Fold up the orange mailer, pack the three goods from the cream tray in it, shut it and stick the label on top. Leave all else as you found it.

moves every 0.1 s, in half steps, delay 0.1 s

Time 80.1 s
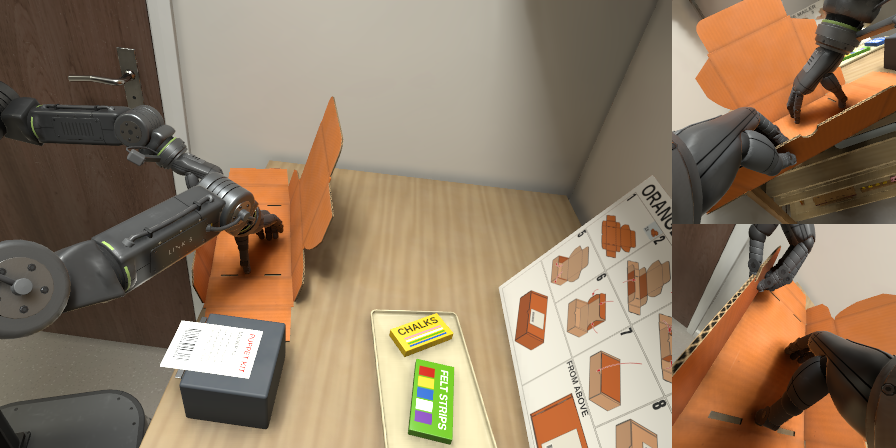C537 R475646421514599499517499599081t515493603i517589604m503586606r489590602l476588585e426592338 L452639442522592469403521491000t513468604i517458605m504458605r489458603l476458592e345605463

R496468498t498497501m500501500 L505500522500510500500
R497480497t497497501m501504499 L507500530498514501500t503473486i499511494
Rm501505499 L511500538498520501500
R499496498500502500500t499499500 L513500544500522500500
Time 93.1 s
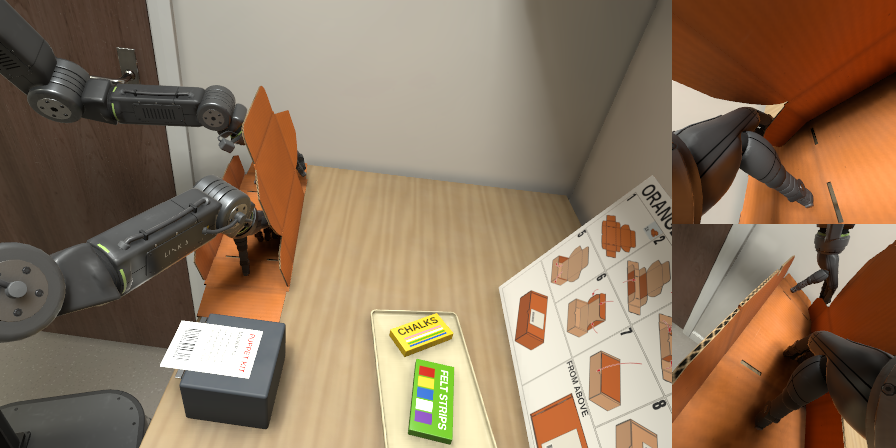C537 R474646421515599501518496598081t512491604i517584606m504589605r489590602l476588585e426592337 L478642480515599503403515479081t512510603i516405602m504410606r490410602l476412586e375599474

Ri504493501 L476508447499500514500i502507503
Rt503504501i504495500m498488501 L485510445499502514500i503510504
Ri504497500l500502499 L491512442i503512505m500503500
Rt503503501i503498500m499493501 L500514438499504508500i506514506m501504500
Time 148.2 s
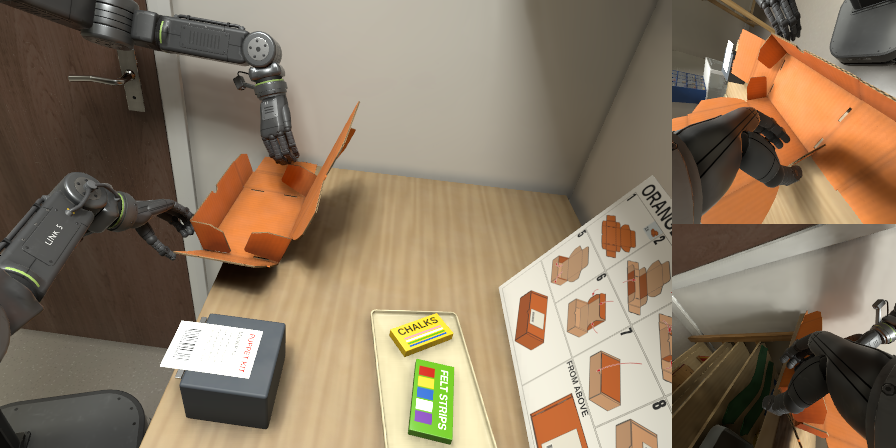C537 R439645423560580495515495599050t513508605i518570605m503570605r489571602l477573592e412600328 L484623475542589519511475596034t513484604i517438606m503438605r490437602l477436592e398569493

hold
R497498497
R496498495 L497498497
R495496494
hold
L497498497
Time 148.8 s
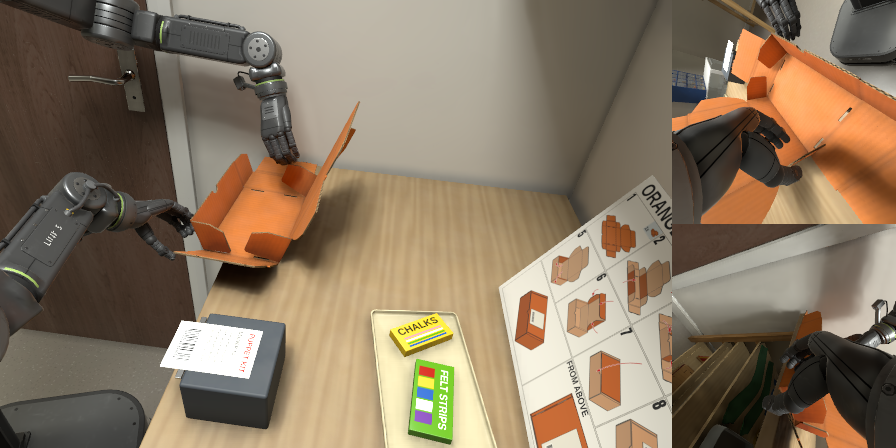C537 R439645422560580495515495599050t513508605i518570605m503570605r489571602l477573592e412600327 L484623475542589519511475596034t513484604i517438606m503438605r490437602l477436592e398569493

hold
hold
R499500498 L504512505502512499500
L510524512501520502500
L510538512501520502500
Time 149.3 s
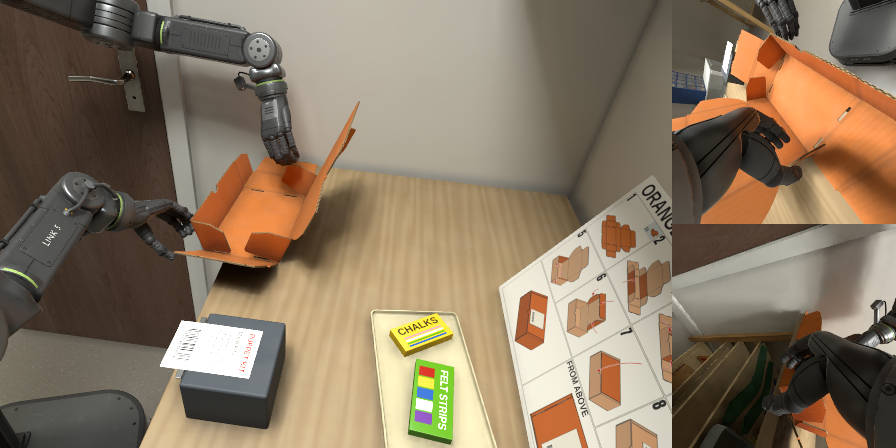C537 R439645422560580495515495599050t513508605i518570605m503570605r489571602l477573592e412600327 L484625476543589517515474595034t513484604i517438606m503438605r490437602l477436592e399569492

L505546506
L500552500
L497556500
L497556497
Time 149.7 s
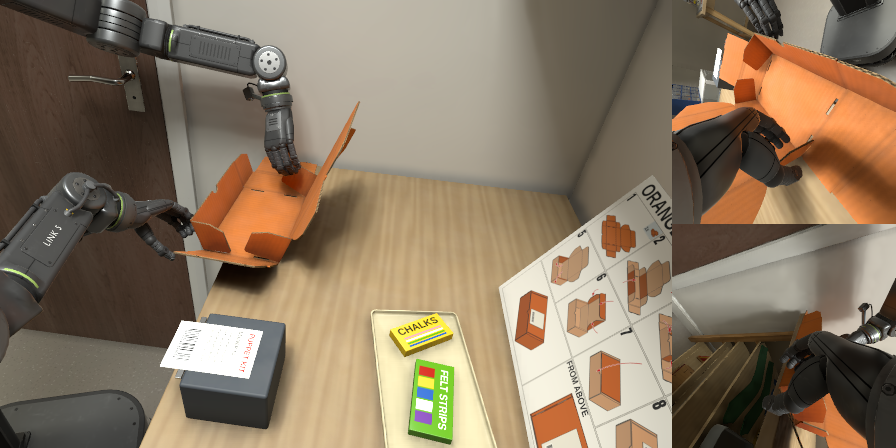C537 R439645422560580495515495599050t513508605i518570605m503570605r489571602l477573592e412600327 L486633477543589514521475594034t513484604i517438606m503438605r490437602l477436592e402571487

L499552498
L497538497
hold
hold
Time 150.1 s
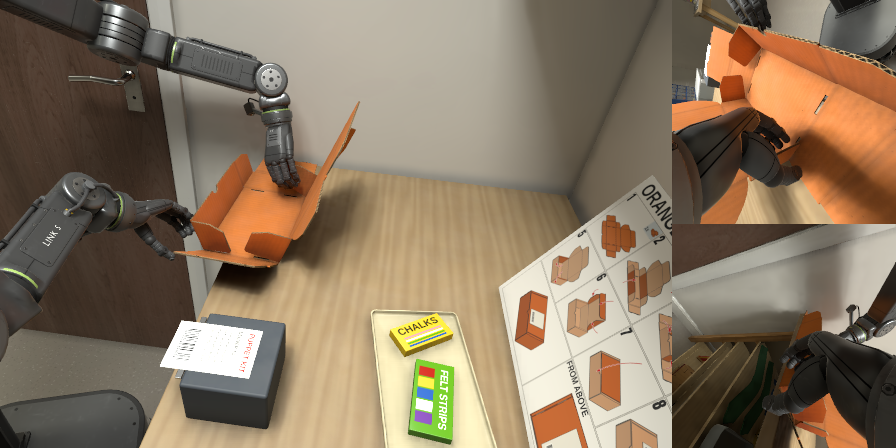C537 R439645422560580495515495599050t513508605i518570605m503570605r489571602l477573592e412600327 L486640477543589515521474594034t513484604i517438606m503438605r490437602l477436592e404573484

hold
hold
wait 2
L498498494499496498500t500496500i500506500m500505500r500506500l500504500
L495496491497492500500
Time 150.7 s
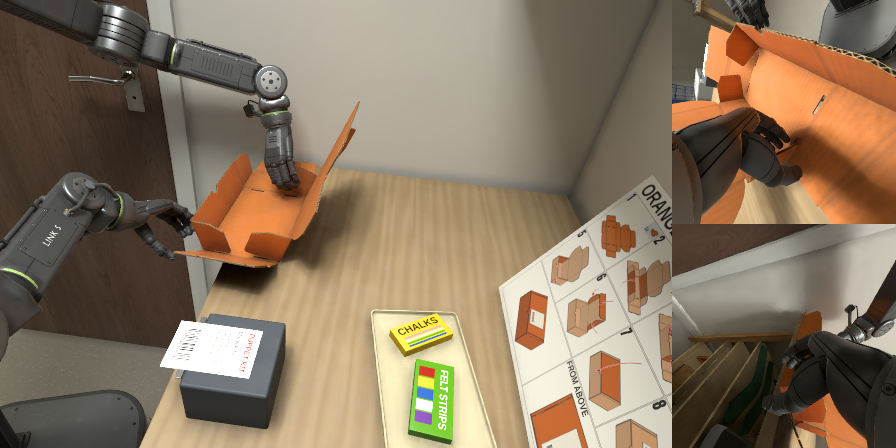C537 R439645422560580495515495599050t513508605i518570605m503570605r489571602l477573592e412600327 L486640477543589515520474594033t513484604i517439606m503438605r490438602l477436592e404573484

L495496488496490501500t500496500i500507500m500505500r500506500l500504500
L494496487496488501500t500496500i500507499m500505500r500506500l500504500
L494498487494488499500i500507499m500505500r500506500l500505500
L494498487494488499500t500496500i500506500m500505500r500506500
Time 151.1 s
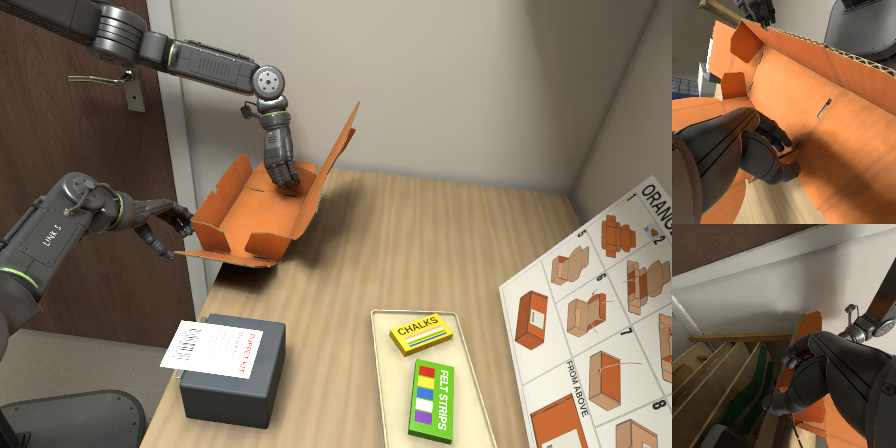C537 R439645422560580495515495599050t513508605i518570605m503570605r489571602l477573592e412600327 L485640475542589515515477596020t513479604i517448605m503445605r490446603l477442592e402574485

Lt500496500i500504500m500505500r500506500l500505500
Lt500496500i500504500m500505500r500506500l500505500
L497498497500498500500t500496500i500505500m500505500r500506500l500505500
Lt500496500i500505500m500505500r500506500l500505500
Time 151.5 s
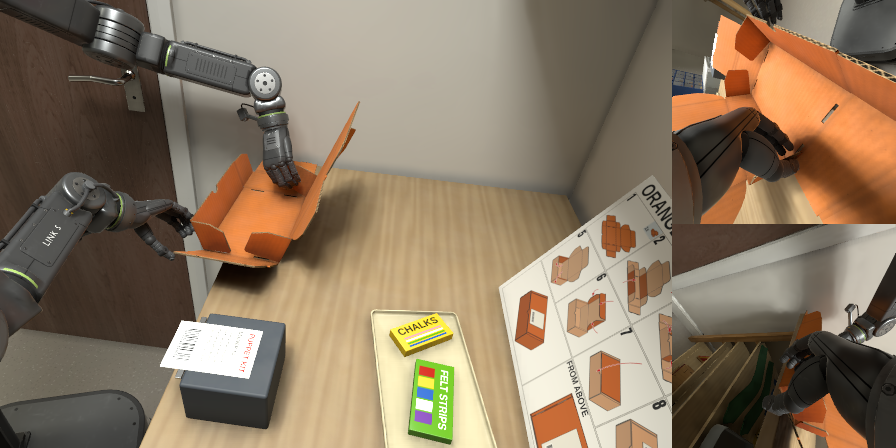C537 R439645422560580495515495599050t513508605i518570605m503570605r489571602l477573592e412600327 L485640474542590515511478597010t513475604i517453605m503451605r490453603l477448592e401575485

Lt500495500i500505500m500505500r500505499l500505500
Lt500495500i500504500m500505500l500505500
Lt500495500m500504500l500505500
Lt500493498i500504498m500501499l500508500
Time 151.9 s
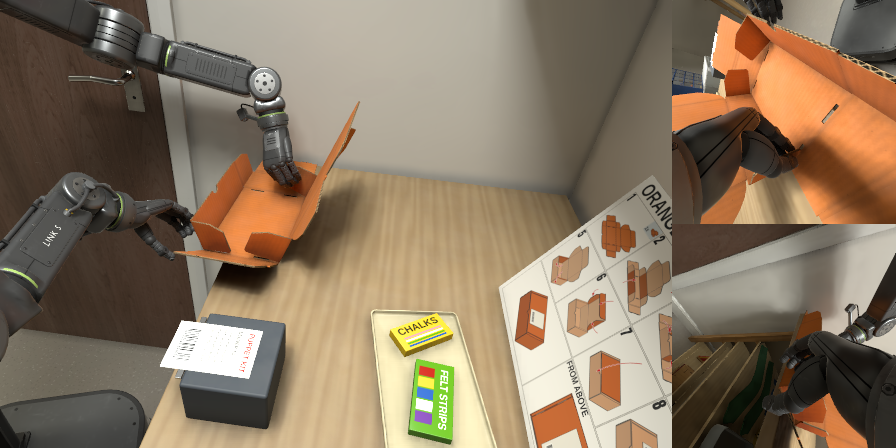C537 R439645422560580495515495599050t513508605i518570605m503570605r489571602l477573592e412600327 L485640474541590516511478597002t513471605i517457606m503456606r489457602l477454592e401575485

Lt502481492i499510495m500504497r500503499
Lt504470484i499516492m501507495r501504498
L497498497499500498500t504468482i499516491m501508495r501505498
L493502498498500491500t504468482i499519490m501509496
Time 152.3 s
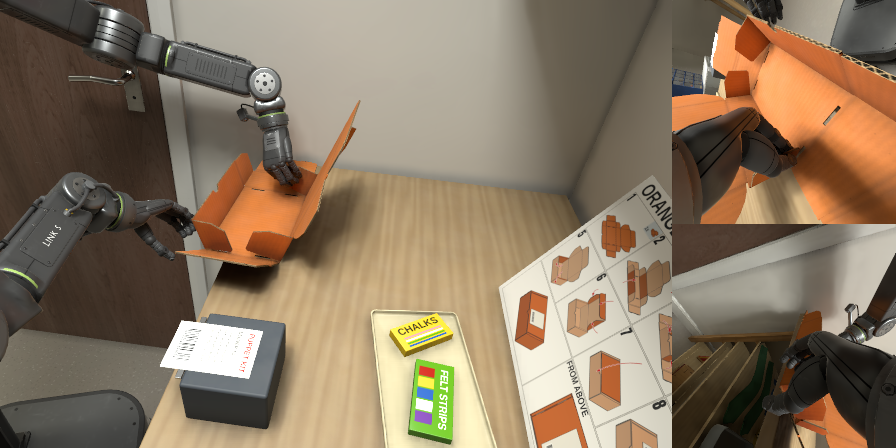C537 R439645422560580495515495599050t513508605i518570605m503570605r489571602l477573592e412600327 L485640474541590515511478597000t513468603i517457606m504458604r490459601l477460592e401575485

L492508499497500484500t504470483i499521489r500503499
L487512500498500478500t503471484i498522488
L487512500496500477500
L486514502496500477500
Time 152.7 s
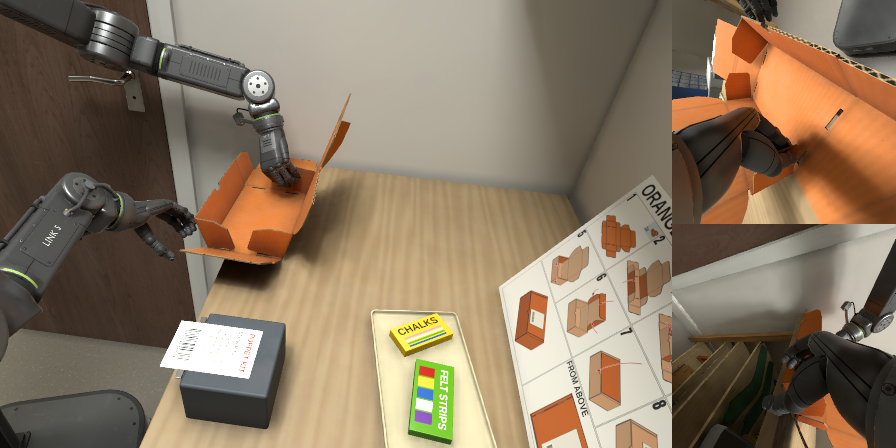C537 R439645422560580495515495599050t513508605i518570605m503570605r489571602l477573592e412600327 L484642474550586514509479597000t514468603i518458605m505459604r490460601l477460592e396577488

L487514500496500477500
L490516501496500477500
L490516501496500477500e470516507
L492516499
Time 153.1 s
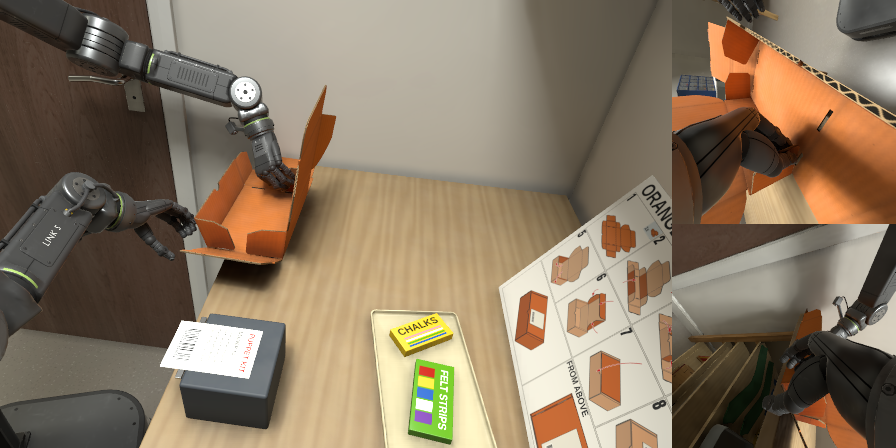C537 R439645422560580495515495599050t513508605i518570605m503570605r489571602l477573592e412600327 L483644474560579512506480598000t514468604i518458605m505459604r490461601l477460592e390581489

L494518499498500488500
L496518498
L497518500
hold
